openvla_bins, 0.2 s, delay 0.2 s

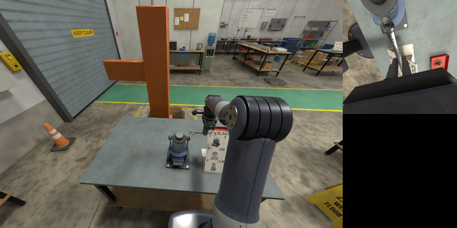R 210 115 715, -1 79 62, 1 -62 79, 12. Base. Camera 1580, 0 -79 -61

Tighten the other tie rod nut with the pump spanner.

127 132 131 128 128 129 1 128 128 128
